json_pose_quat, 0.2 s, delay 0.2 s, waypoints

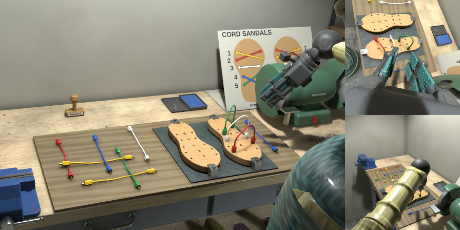R 674 -513 1033, 42 42 -80, 71 -71 0, 30. Camera -191 627 1652, 67 -58 -46, -62 -78 8
{"arm": {"position": [0.674, -0.513, 1.033], "rotation": [0.121, -0.877, -0.362, -0.292], "gripper": 0.030}}

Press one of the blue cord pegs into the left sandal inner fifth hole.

{"arm": {"position": [0.691, -0.524, 1.034], "rotation": [0.074, -0.900, -0.184, -0.388], "gripper": 0.037}}
